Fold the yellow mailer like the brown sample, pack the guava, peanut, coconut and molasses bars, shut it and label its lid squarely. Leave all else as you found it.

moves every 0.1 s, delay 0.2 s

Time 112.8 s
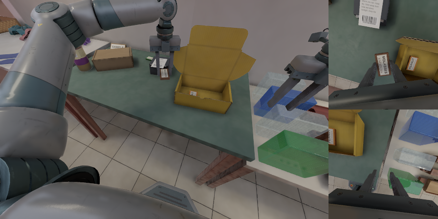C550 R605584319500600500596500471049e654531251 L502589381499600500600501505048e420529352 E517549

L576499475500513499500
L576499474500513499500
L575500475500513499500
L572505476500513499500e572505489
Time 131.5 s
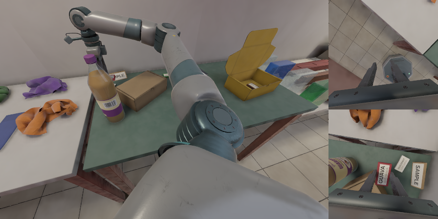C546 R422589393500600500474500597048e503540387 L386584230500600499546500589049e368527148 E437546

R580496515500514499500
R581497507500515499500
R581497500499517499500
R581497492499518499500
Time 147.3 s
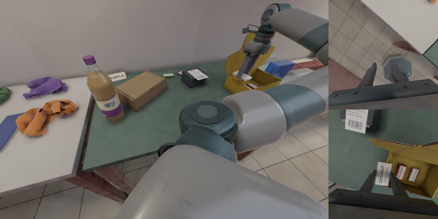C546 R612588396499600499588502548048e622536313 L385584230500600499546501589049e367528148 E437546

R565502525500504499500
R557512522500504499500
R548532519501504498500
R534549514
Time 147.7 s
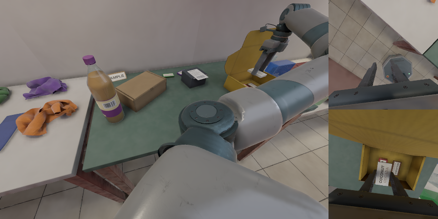C546 R638589405499600499591501542048e618536325 L385584230500600499546501589049e367528148 E437546

R518557509
R505553505500500499500
R499542503
R498526501500500500516
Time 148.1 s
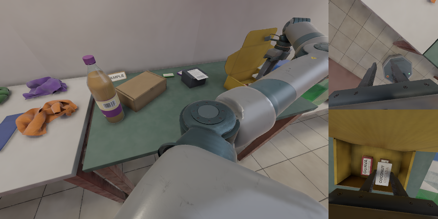C546 R653604410499600500592501538048e614545335 L385584230500600499546501589049e367528148 E437546

R499512500
hold
hold
hold
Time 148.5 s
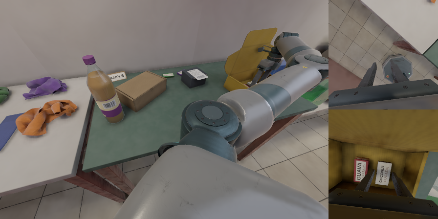C546 R652616411499600500592501538064e615552336 L385584230500600499546501589049e367528148 E437546

hold
hold
hold
R499499499
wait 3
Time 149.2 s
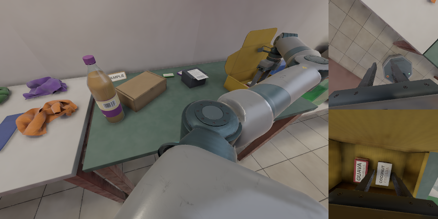C546 R652616412500600500592500539064e615552336 L385584230500600499546501589049e367528148 E437546

R500475499
R501451498
R502432495
R503432490500500500497
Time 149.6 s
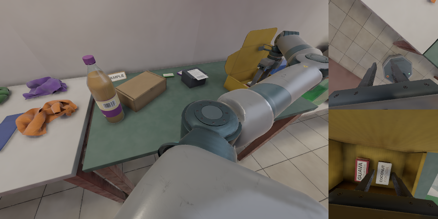C546 R652611411499600500592501538064e614551335 L385584230500600499546501589049e367528148 E437546

R507451480e502471487
R510474472500500500497e511484476
R510491476e511494477
hold
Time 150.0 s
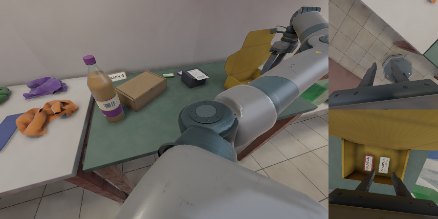C546 R654591407500600500592500539060e614539335 L385585230500600499546501589049e367528148 E437546

hold
hold
hold
hold
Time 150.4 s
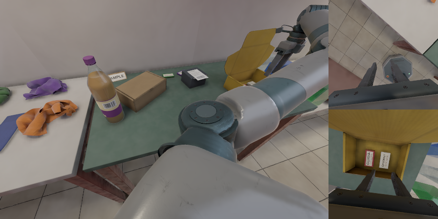C546 R655590403500600500592500539060e616537329 L385585230500600499546501589049e367528148 E437546

hold
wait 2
R499499499
R498499499 B499499500
R497499498 B499498499
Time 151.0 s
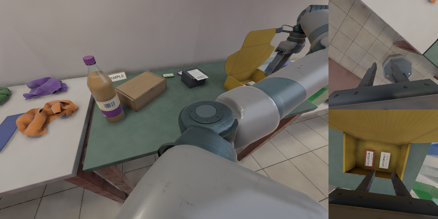C546 R655590403500600500592500538060e616537329 L385585230500600499546501589049e367528148 E437546

R497499498 B499498499
R496499499 B498498498
R493499499 B498497498
R493499499500499500500 B498496498
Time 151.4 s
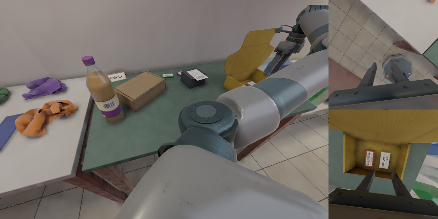C546 R654590403500600500592500538060e616537329 L385585230500600499546501589049e367528148 E437546

R491499499 B497495497
R490499499 B496495497
R489499499 B496495497
R487499499501499500500 B496494496
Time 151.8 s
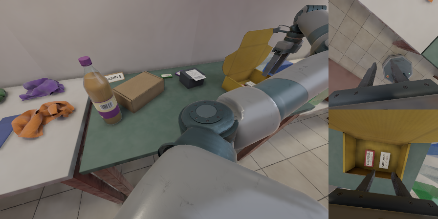C546 R652590403500600500592500539060e617537327 L385585230500600499546501589049e367528148 E437546

R486498498 B496494496
R485499499500498501500 B496493496
R484499499 B495493495
R483500499 B495492495
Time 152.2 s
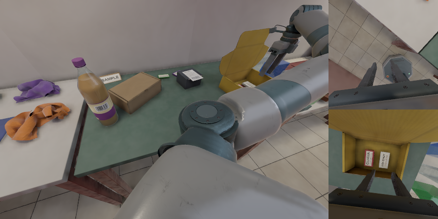C546 R648590403501600500592499540060e619538324 L385585230500600499546501589049e367528149 E437546

R482500498500499500500 B494491495
R481499498 B494491494
R480499498500498500500 B494491494
R479498498 B494490494
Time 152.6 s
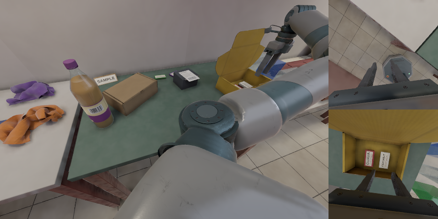C546 R641590403500600500591500541060e619538323 L385585230500600499546501589049e367528148 E437546

R477498498500498501500 B493490494
R477499499 B493490493
R476499498500498501500 B493489493
R475499497 B492488493
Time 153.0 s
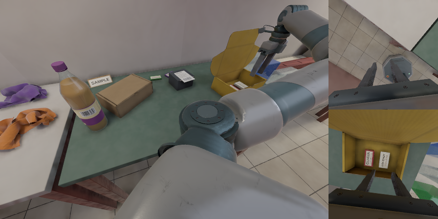C546 R634590403501600500590499543060e621538321 L385585230500600499546501589049e367528149 E437546

R475499498500498500500 B492488493
R475499497500498500500 B492488492
R473498497 B492488492
R472499496500498501500 B491488492
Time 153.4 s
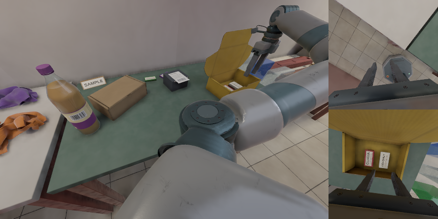C546 R624590403500600500589500545060e621538320 L385585230500600499546501589049e367528148 E437546

R472499496500498501500 B491487492
R472499496500498501500 B491487492
R471499497500498500500 B491487491
R470499496500498500500 B491486491
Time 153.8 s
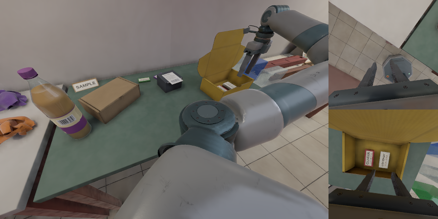C546 R614590402500600500588500547060e621538319 L385585230500600499546501589049e367528148 E437546

R470499495500498501500 B491486491
R470499495500498501500 B491486492
R469499495500498501500 B491486491
R469498495500497500500 B491486491
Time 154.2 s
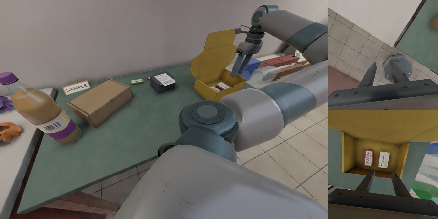C546 R603590401501600500587500549060e621538320 L385585230500600499546501589049e367528148 E437546

R469499495 B490486491
R469499495500498501500 B490486491
R469499494500498501500 B490486491
R469499494500498501500 B491486491
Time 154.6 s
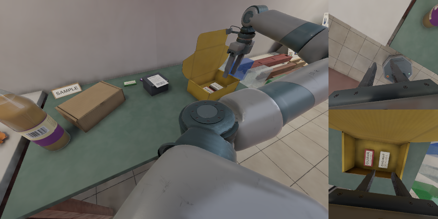C546 R591590400501600500585499552060e620537321 L385585230500600499546501589049e367528148 E437546

R468499494500497500500 B491485491
R468499494 B490485491
R469499494500498500500 B490486491
R470499493500498501500 B490486491
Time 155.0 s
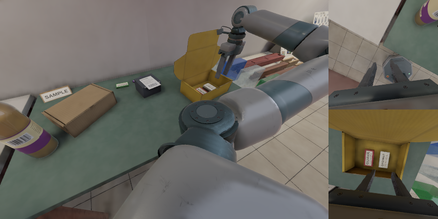C546 R580590398500600500584500554060e619537324 L385585230500600499546501589049e367528148 E437546

R470498492500498501500 B491486491
R469499493500498501500 B491486491
R470499493500498500500 B491486491
R470499493500497500500 B491486491
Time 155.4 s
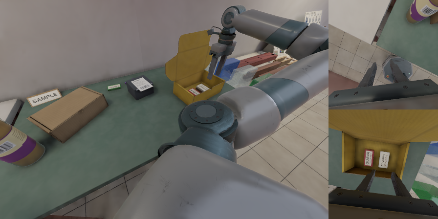C546 R569590397500600500583500556060e618536328 L385585230500600499546501589049e367528149 E437546

R471499492 B491486491
R471499492500498501500 B491487492
R472498492500498501500 B491487492
R472498492e491503516 B491487492
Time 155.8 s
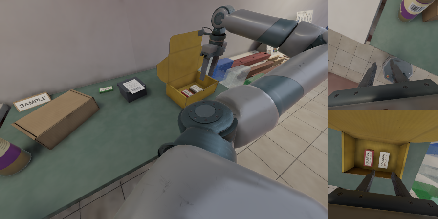C546 R557590394501600500581499559060e614534333 L385585230500600499546501589049e367528148 E437546

R473499492500498500500 B491487492
R474499492500498500500 B492488492
R475499492500498500500 B492488492
R475499492500498501500 B492488493
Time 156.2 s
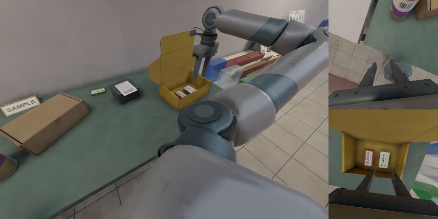C546 R546590392500600500579500561060e611535338 L385584230500600499546501589049e367528148 E437546

R476499492500498501500 B492489493
R477499492 B493489493
R477499492500498500500 B493490493
R478499493 B493490494
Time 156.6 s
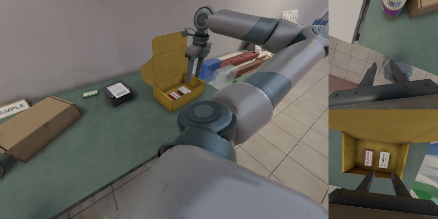C546 R537590389500600500578500563060e608534343 L385584230500600499546501589049e367528148 E437546

R479499493500498500500 B493490494
R481498493 B494490494
R482499493 B494491494
R482499493500499501500e489506514 B495492495
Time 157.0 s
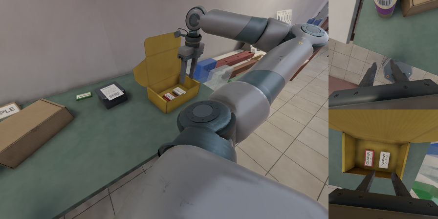C546 R529590387500600500577499564060e604534349 L385584230500600499546501589049e367528148 E437546

R483499493 B495492495
R484499494500498500500 B495493495
R486499494 B495493496
R487498494 B496494496
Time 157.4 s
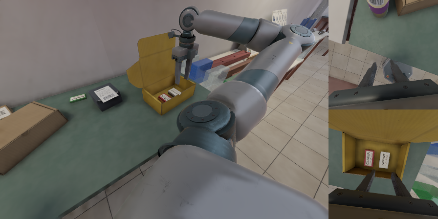C546 R522590385500600500576500565060e600536353 L385584230500600499546501589049e367528148 E437546

R488498494 B496494496
R488499495500499500500 B496494496
R490499495 B497495497
R491499496 B497496498
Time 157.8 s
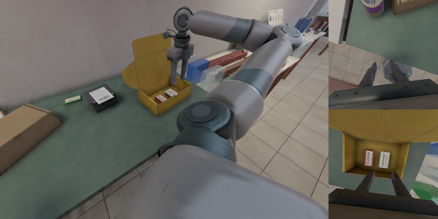C546 R517590383500600500575500566060e596537357 L385584230500600499546501589049e367528148 E437546

R492499496 B498496498
R493499496500499501500 B498497498
R495499497 B498498498
R496499497 B498498499
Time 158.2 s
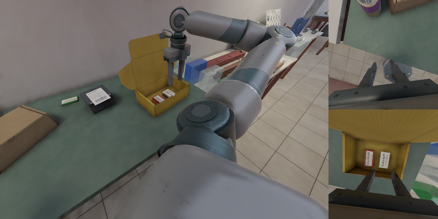C546 R514590382500600500574500567060e594538360 L385584230500600499546501589049e367528148 E437546

hold
R498499498 B500499499
hold
hold
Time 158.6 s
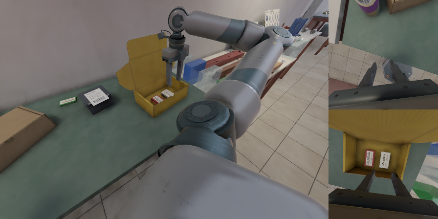C546 R512590382500600500574500568060e593538361 L385584230500600499546501589049e367528148 E437546

hold
hold
E508500
E530500
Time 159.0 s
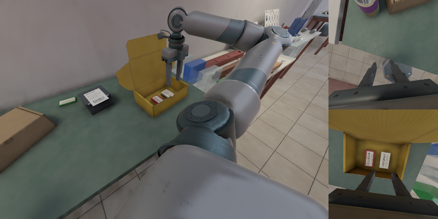C546 R511590382500600500574500568060e593538361 L385584230500600499546501589049e367528148 E437546

E561500
E594500
E621500
E639500
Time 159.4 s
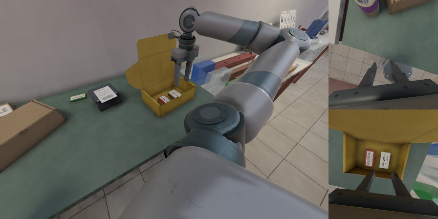C546 R528590379500600500581500559060e607538350 L386584242500600499556501583049e359528163 E443546

E646500
E642500
E626500
E599500
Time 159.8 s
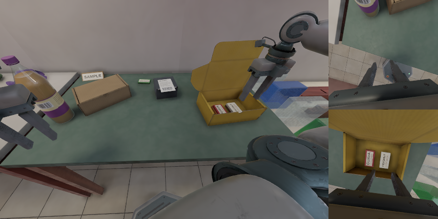C546 R595590348500600500599500515060e651538286 L406584293500600500588501548049e345528235 E471546

E565500
hold
hold
hold
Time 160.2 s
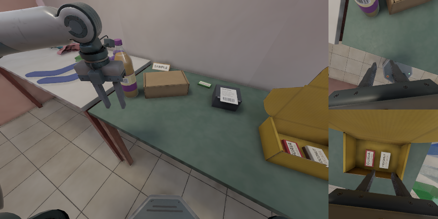C546 R644590279500600500592500460060e658538196 L454584332499600500600501494049e372528315 E503546

hold
hold
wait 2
B498498498
B494491495
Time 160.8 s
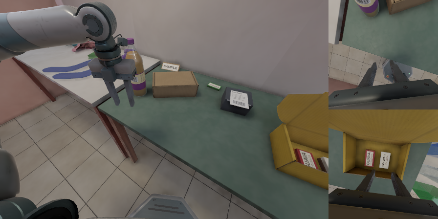C546 R646590271500600500590500456060e657538188 L459584334499600500599501489049e376528321 E506546

B489483489
B484474484
B478467479
B473460475
